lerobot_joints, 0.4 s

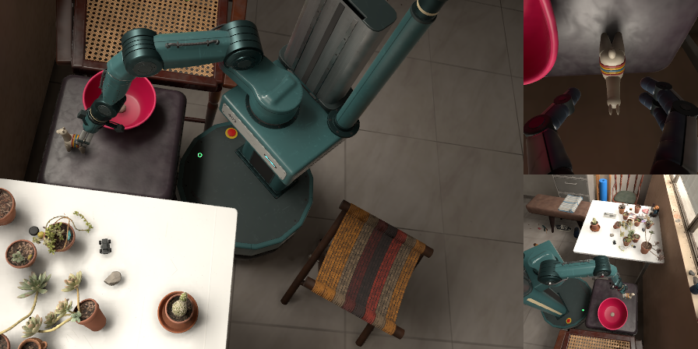R joints 83 -54 82 84 34 -13 -108, 429 -362 575, 30 -30 -91, 71 71 0, 64, tips 0 -40 122, 10 38 123, -10 38 123. Torso joints 578. Camera 716 344 2061, -39 -17 -91, -74 65 20
{"j1.pos": 83.0, "j2.pos": -54.5, "j3.pos": 82.3, "j4.pos": 84.2, "j5.pos": 33.8, "j6.pos": -12.5, "j7.pos": -108.4, "grip.pos": 60, "thumb_x.pos": 0.0, "thumb_y.pos": -40.4, "thumb_z.pos": 122.0, "index_x.pos": 9.7, "index_y.pos": 37.7, "index_z.pos": 123.2, "middle_x.pos": -9.7, "middle_y.pos": 37.9, "middle_z.pos": 123.0, "t1.pos": 578.2}

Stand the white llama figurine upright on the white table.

{"j1.pos": 77.0, "j2.pos": -46.2, "j3.pos": 91.2, "j4.pos": 73.6, "j5.pos": 33.4, "j6.pos": -11.0, "j7.pos": -110.2, "grip.pos": 53, "thumb_x.pos": 0.0, "thumb_y.pos": -36.0, "thumb_z.pos": 122.0, "index_x.pos": 9.7, "index_y.pos": 34.4, "index_z.pos": 123.2, "middle_x.pos": -9.7, "middle_y.pos": 34.5, "middle_z.pos": 123.0, "t1.pos": 578.1}
